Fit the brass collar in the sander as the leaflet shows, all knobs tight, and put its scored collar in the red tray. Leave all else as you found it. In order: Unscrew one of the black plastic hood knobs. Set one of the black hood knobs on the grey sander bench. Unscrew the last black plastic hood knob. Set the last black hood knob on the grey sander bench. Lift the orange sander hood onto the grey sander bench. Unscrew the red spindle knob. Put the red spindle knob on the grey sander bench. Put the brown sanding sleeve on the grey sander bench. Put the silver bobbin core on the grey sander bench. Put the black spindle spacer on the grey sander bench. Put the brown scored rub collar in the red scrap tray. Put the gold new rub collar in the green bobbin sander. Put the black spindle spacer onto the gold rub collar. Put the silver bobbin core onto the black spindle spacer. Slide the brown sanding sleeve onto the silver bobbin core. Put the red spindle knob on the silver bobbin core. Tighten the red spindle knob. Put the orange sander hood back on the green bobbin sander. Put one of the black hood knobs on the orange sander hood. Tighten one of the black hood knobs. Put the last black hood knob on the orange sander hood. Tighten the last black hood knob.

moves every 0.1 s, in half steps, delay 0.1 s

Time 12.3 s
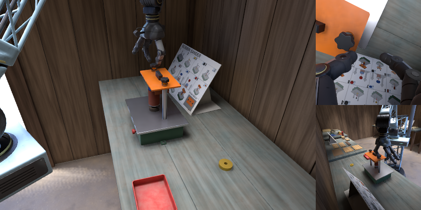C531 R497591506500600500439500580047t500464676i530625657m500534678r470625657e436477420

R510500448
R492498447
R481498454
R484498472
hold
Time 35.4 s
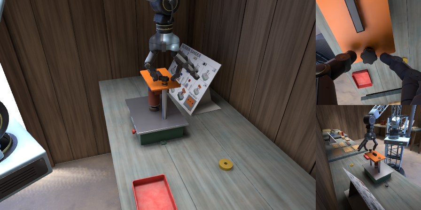C531 R506590457500600500598500479048t500464676i530625657m500534678r470625657e416465413

R500500500500574498500t500505500m500495500
R500500500500570500500t500509500m500492500
R500500500500542500500t500511500m500489500
R500502502500514500500t500502500m500497500r500499501
Rt500507498i500496504m500489497r500496503
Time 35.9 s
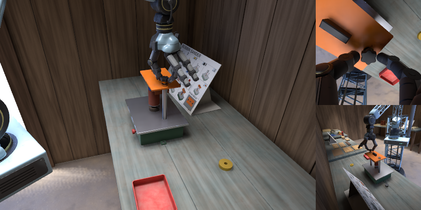C531 R506591457500600500577500436031t500472676i530625657m500526678r470625657e413466417

R500500498t500512496i500493506m500480493r500493506
Rt500517494i500493506m500474490r500493506
R498498500500494500500i500492506m500476491r500492506
R498498500500464500500t500517494i500492506m500475490r500492506
R500498500500434500500i500492506r500492506
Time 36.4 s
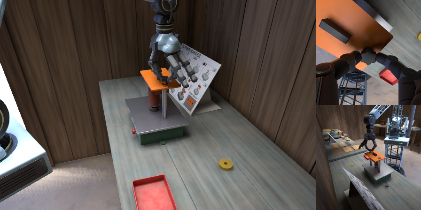C531 R506591457500600500584500446027t500474675i530615665m500524677r470615665e414466416

R500498500500420500500t500516495i500492505r500492505e513492480
R500498500500418500500i500492505r500492505
R500498500500418502500i500492505r500492505
R500496500498420502500i500492505r500492505
R500496500498420500500i500492504r500493504
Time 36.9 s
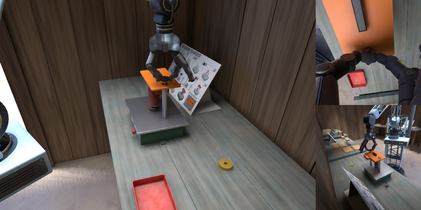C531 R506591456500600500598500519027t500474675i530604672m500524677r470603673e418464410

R498496500500418500500
R500496500500418500500
R500500500500426502500i500496501
R500500500500454502500
R500498498500484500500
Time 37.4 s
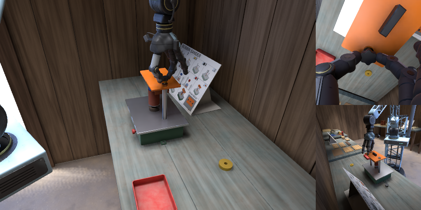C531 R506590457500600500565500576027t500474675i530595676m500524677r470599675e422463405

hold
hold
R502486500
R502474500
R508470497r500498500
